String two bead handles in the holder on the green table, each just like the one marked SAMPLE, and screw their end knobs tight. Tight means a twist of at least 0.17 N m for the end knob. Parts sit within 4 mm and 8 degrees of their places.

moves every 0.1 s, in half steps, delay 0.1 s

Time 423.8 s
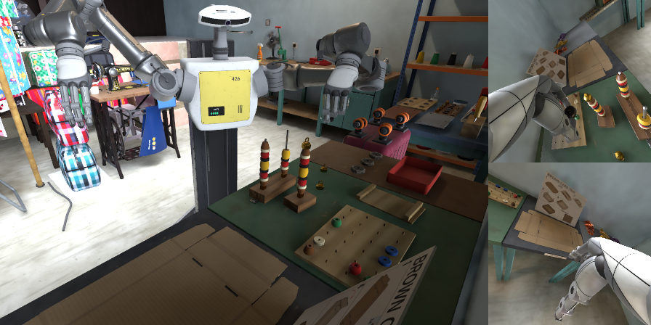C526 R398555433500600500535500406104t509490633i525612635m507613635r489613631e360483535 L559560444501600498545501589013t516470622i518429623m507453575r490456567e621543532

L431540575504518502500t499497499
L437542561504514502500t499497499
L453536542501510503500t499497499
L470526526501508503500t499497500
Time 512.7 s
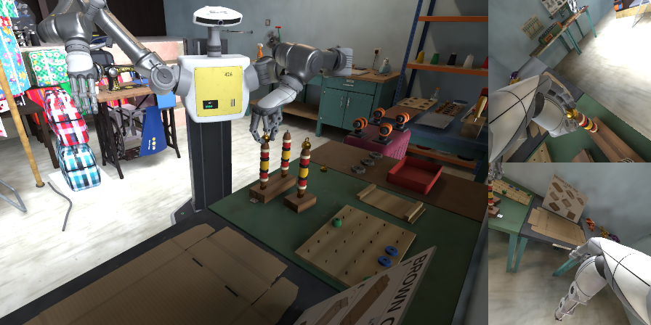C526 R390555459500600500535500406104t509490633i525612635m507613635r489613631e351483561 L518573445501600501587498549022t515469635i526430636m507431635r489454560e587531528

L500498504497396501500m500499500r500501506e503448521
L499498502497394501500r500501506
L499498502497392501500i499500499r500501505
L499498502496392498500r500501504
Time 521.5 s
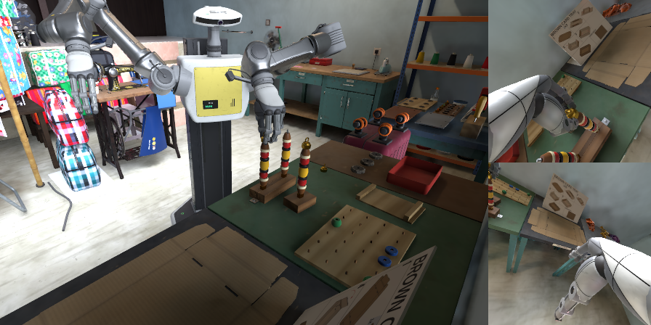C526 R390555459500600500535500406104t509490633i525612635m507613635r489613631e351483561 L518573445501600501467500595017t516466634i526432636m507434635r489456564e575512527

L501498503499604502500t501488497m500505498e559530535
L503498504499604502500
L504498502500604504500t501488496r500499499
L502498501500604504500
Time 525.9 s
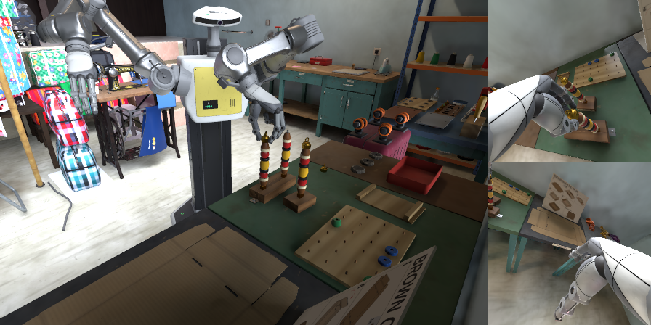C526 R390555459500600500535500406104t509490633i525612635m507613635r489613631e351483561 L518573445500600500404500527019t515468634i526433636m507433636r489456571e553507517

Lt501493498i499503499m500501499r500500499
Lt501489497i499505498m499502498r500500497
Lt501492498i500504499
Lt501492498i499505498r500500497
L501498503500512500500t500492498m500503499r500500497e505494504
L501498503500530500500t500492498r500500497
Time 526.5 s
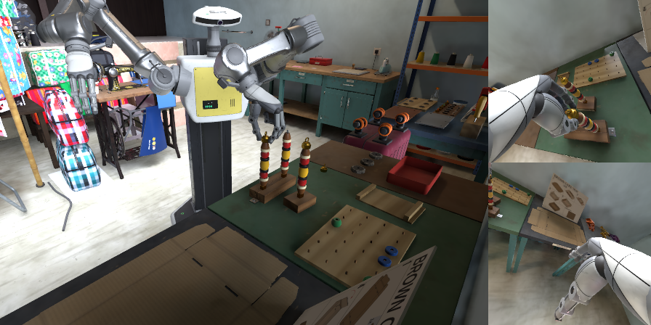C526 R390555459500600500535500406104t509490633i525612635m507613635r489613631e351483561 L518573445500600500404500528018t516467634i526433635m506434635r489456568e553508517

L503496504500558500500t500492498r500500497
L503498504500584500500t500491498i499506499r500499497
L503498504499598502500t500490498i499507499m500503499r500499497e590510539
L503498504499604502500t500489497i499508498m500504498r500499497
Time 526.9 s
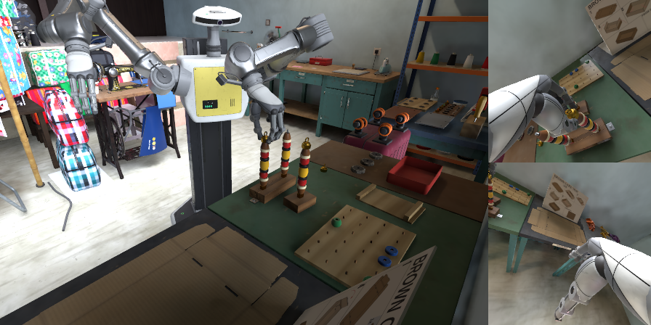C526 R390555459500600500535500406104t509490633i525612635m507613635r489613631e351483561 L518573445501600500426501568017t516467634i525432636m506434635r489456564e562507521

L501498503499604502500t500489497r500499497
L501498503499604502500t500489497e581530544
L501498503501604503500t500489497r500499499
L503498504501604503500t500489497i499507498m500503499r500499499
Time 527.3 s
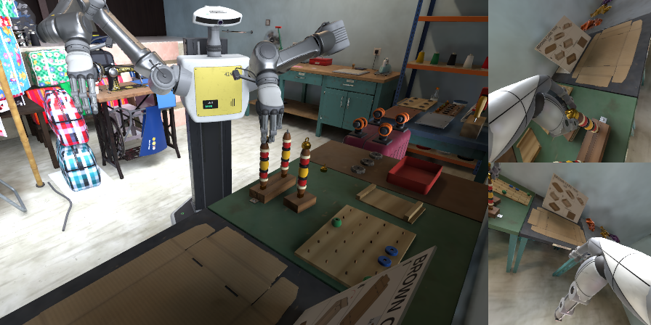C526 R390555459500600500535500406104t509490633i525612635m507613635r489613631e351483561 L518573445502600500491500600017t516467634i526433636m506435634r489455561e579511530

L503498504500602504500t500489497
L504498502498600504500t500489497
L502498501498600504500t500489497
L502498501501598503500t500489497
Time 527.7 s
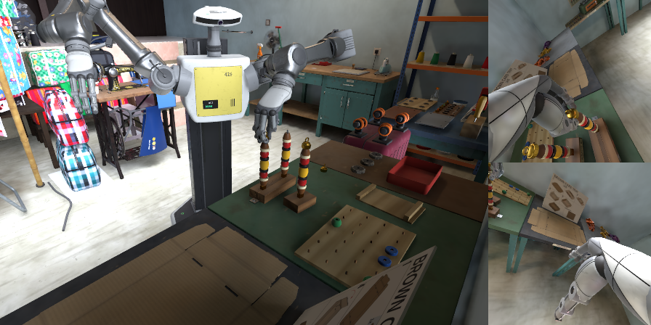C526 R390555459500600500535500406104t509490633i525612635m507613635r489613631e351483561 L518573445501600500552499585017t516467634i526433636m506435635r489454560e588517534

L499498502501600503500t500489497
L499498502502604501500t500489497e453560442
L500498504502606501500t500489497
L498498504504604502500t500489497
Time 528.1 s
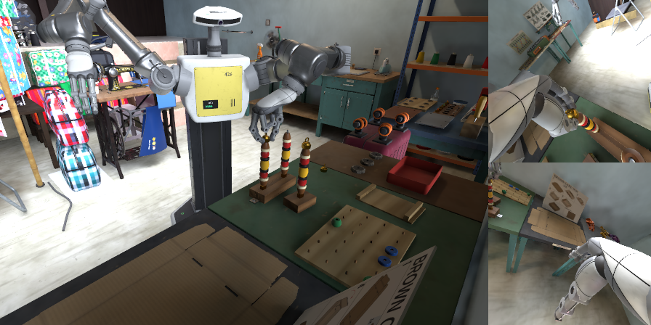C526 R390555459500600500535500406104t509490633i525612635m507613635r489613631e351483561 L518573445501600499598500522017t516467634i526433636m506435635r489454560e584529527

L497498505504578502500t500489497
L497498505502540501500t500489497
Lt500489497
Lt500489497
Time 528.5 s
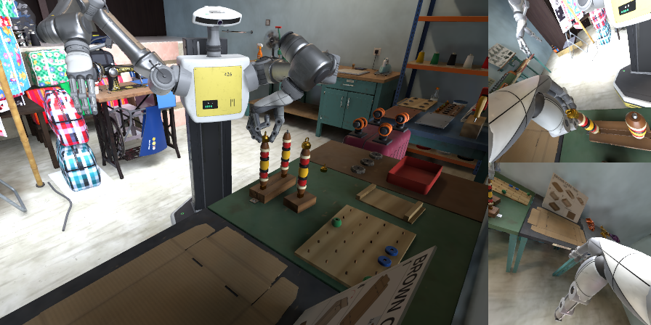C526 R389555459500600500535500406104t509490633i525612635m507613635r489613631e351483561 L517573445499600499598501478017t516467634i526433636m506434635r489454560e572535517

Lt500489497
Lt500489497
L501498503500498500500t500492498i499505498m500502499
L501498503500488500500t500498500i500502500m500501500e509494509
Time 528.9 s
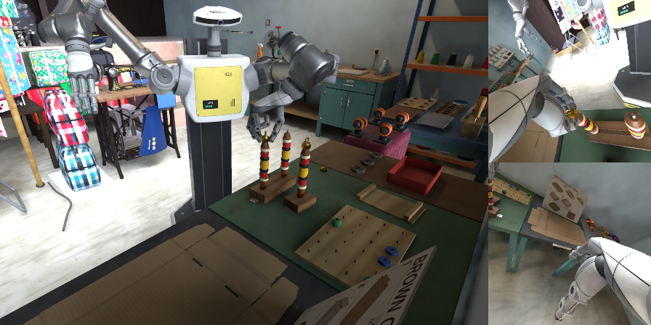C526 R390555459500600500535500406104t509490633i525612635m507613635r489613631e351483561 L518573445499600500597501477017t516467634i526433636m506434635r489454560e571535516

L503498504500470500500t500501500i500499500m500499500
L503498504500436500500
L503500504500408500500t500501500i500499500m500499500e574472558
L503498504499394502500i500499500m500499500
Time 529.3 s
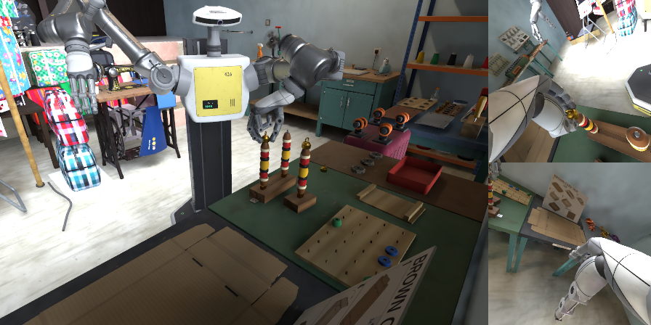C526 R390555459500600500535500406104t509490633i525612635m507613635r489613631e351483561 L518573445500600500600500500020t515468634i526432636m506433635r489454560e577533520

L500496504497392501500t500503500i500496500m500496500
L498496504497396501500e526426552
L498496504496400503500m500497500r500500501
L500498504497400501500i500498500m500498500r500501503
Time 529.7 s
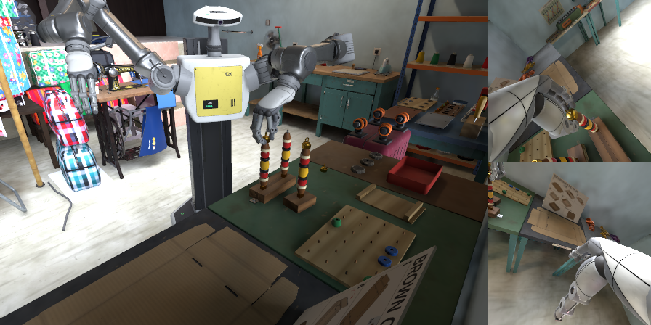C526 R390555459500600500535500406104t509490633i525612635m507613635r489613631e351483561 L518573445501600501567499574026t515471634i526428636m507430635r489454560e587520532

L500500504497400501500i500499500r500502506
L498498504497398501500r500503507
L499498502496394498500m500499500r500502507e445468471
L500496500496392498500r500501505
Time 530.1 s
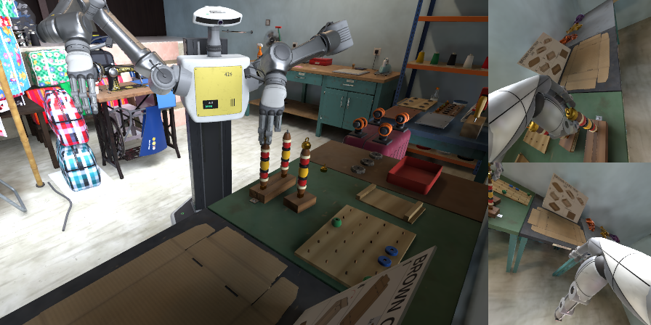C526 R390555459500600500535500406104t509490633i525612635m507613635r489613631e351483561 L518574445499600501501499600028t515471634i526427636m507428635r489456567e584511534

L499496502499392497500r500500503e411468455
L501498503499392497500r500500502
L501498503499392497500e393482451
L501498503501390498500
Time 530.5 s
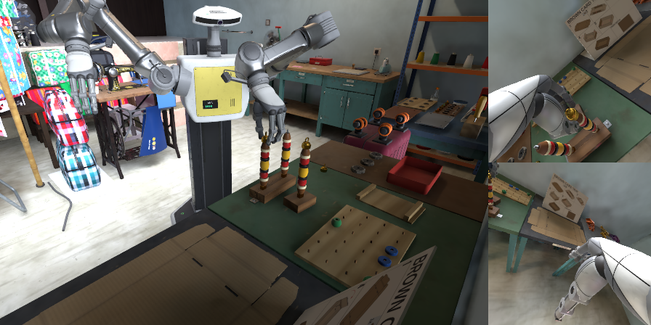C526 R390555459500600500535500406104t509490633i525612635m507613635r489613631e351483561 L518574445499600500431500573028t515472634i526427636m507427635r489457571e568504526

L500496504502390496500
L498496504502422496500
L498498504502464496500
hold
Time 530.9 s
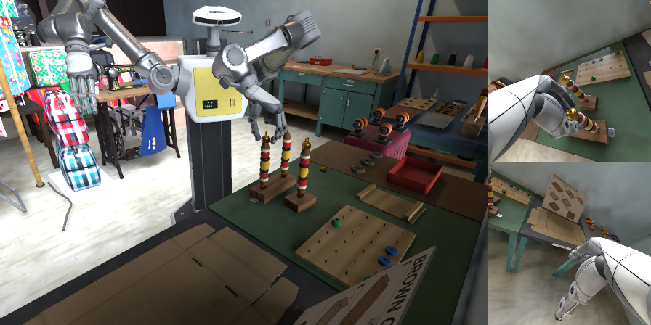C526 R389555459500600500535500406104t509490633i525612635m507613635r489613631e351482561 L518573445500600500402500520028t515472634i526427636m507427635r489457571e550505518

hold
hold
hold
Lt500497500i500504499m500502500
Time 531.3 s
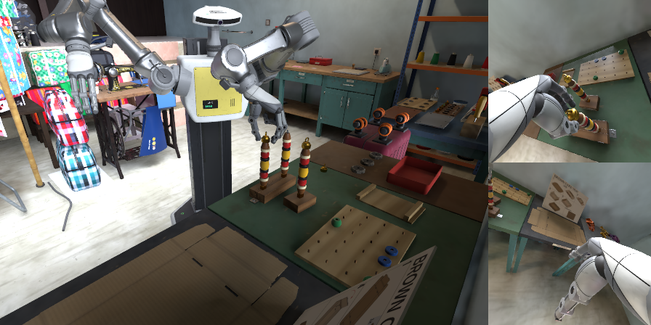C526 R390555459500600500535500406104t509490633i525612635m507613635r489613631e351482561 L518573445500600501401500516028t515472634i526427636m507427635r489457571e548505517

Lt501495500i500507499m500504500
hold
Lt501496500m500504500
Lt500501500i499499500m500504500
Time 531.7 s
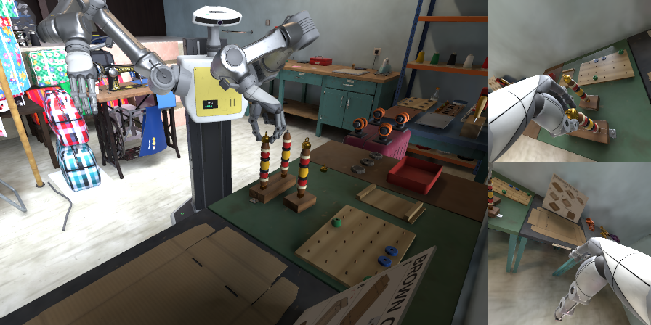C526 R390555459500600500535500406104t509490633i525612635m507613635r489613631e351482561 L518573445501600501401500517021t515468634i526432635m506431635r489457571e548505517

Lm500504500
Lm500504500
Lt501495499i500501500m501500500
Lt501491498i500503499m500501499r500499498
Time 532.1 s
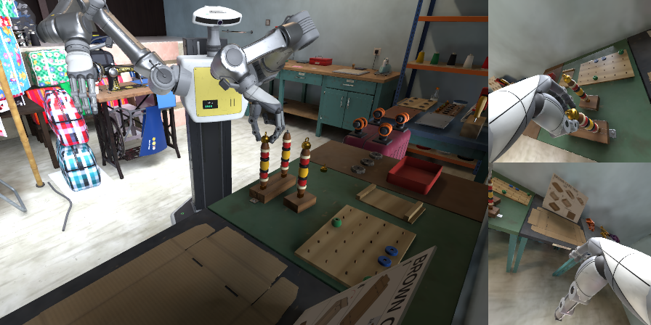C526 R390555459500600500535500406104t509490633i525612635m507613635r489613631e351482561 L518573445501600501401500517020t515469634i525431635m507435635r489457571e548505517

Lt501493499r500500497
L501498503498504499500t500494499m500503499r500500497
L501498503497518501500t500494499i499505499m500503499r500500497
L503498504499540502500t500493498r500500497e532492516
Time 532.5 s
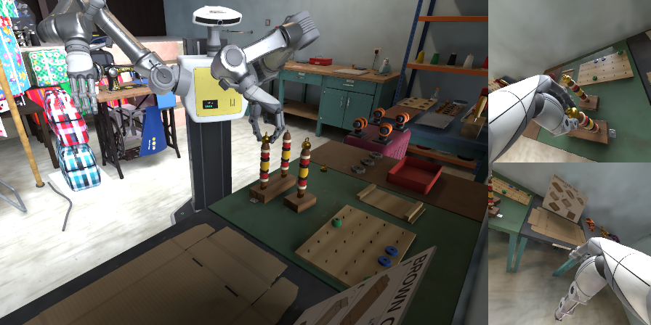C526 R390555459500600500535500406104t509490633i525612635m507613635r489613631e351482561 L518573445501600500402501519017t516466634i526431635m507435635r489457568e548505517

L505498504499568502500t500493498r500500497
L503498504500590500500t500491498i499506499m500503499r500500497
L503498504499602502500t501490497i499507498m500504498r500499497e593506538
L501498503499604502500t501489497r500499497
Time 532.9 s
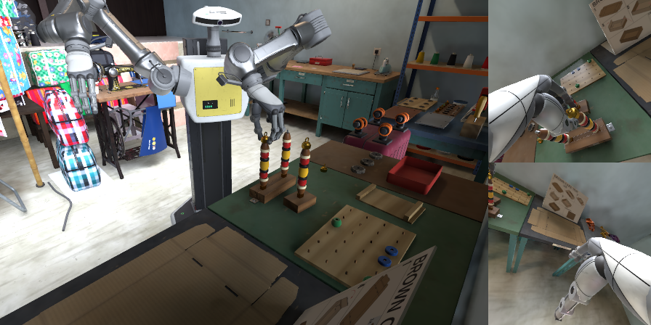C526 R390555459500600500535500406104t509490633i525612635m507613635r489613631e351483561 L518573445501600500424501565017t516466634i525431635m507436635r489456565e559504522

L501498503499604502500t501489497i499507498r500499497
L501498503499604502500t500489497r500499498e585532541
L501498503501604503500t500489497
L501498503501604503500t500489497r500498499
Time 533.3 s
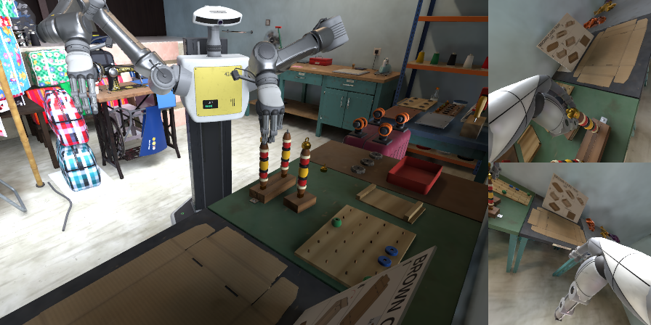C526 R390555459500600500535500406104t509490633i525612635m507613635r489613631e351483561 L518574445501600500478500598016t516466634i525432635m507436634r489455561e578507530

L501498503500602504500t500489497
L502498501498600504500t500489497
L502498501498598504500t500489497e519566485
L502498501501600503500t500489497m500503499
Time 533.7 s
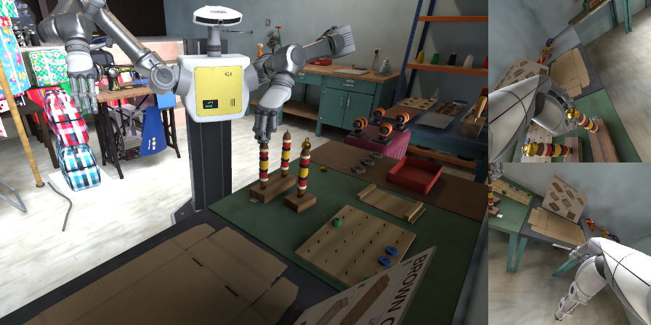C526 R390555459500600500535500406104t509490633i525612635m507613635r489613631e351483561 L518574445501600500549499587016t516466634i525432635m507436634r489453560e587514535

L501498503501602503500t500489497
L499498502501604503500t500489497
L498498504502604501500t500489497
L498498504502598501500t500489497
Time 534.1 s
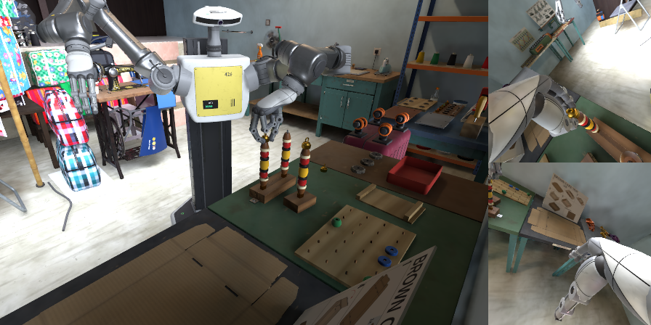C526 R390555459500600500535500406104t509490633i525612635m507613635r489613631e351483561 L518574445501600499594500534016t516466634i525432635m507436634r489453560e585529527

L497498505502564501500t500489497
L499498506504526502500t500489497
L502498505503506499500t500489497
Lt500489497
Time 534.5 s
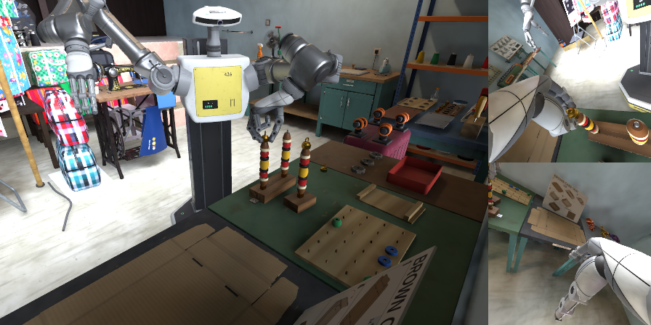C526 R390555459500600500535500406104t509490633i525612635m507613635r489613631e351483561 L517574445499600500599501488016t516466634i525431635m507436634r489453560e575535518

L501498503t500489497
Lt500489497
Lt500489497
L503498504t500489497
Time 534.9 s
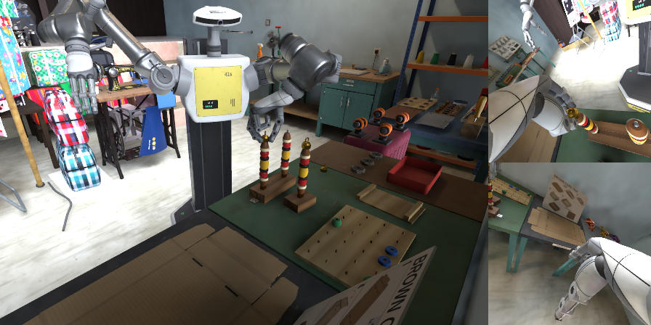C526 R390555459500600500535500406104t509490633i525612635m507613635r489613631e351483561 L517574445500600501599500488016t516466634i525431635m507436634r489453560e574535518

Lt500489497
Lt500489497
L503498504t500489497i499508498
Lt500489497
Lt500489497m499503499
L501498503t500494499i500504499m500501500
Lt500499500i500499500m501500500
Lt500501500m501499500
hold
Lt500501500i500499500m500499500
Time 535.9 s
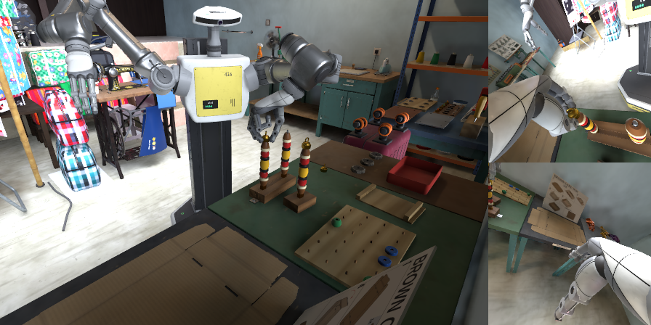C526 R390555459500600500535500406104t509490633i525612635m507613635r489613631e351483561 L518573445500600501599500488019t516467634i526430636m508435635r489453560e574535518

Lt500501500m500498500
Lt499504500i500496500m499495500
Lm500496500
Lt500502500i500498500m500496500r500502503
Lm500497501r500503506
L501498503500494500500i500501500r500503507
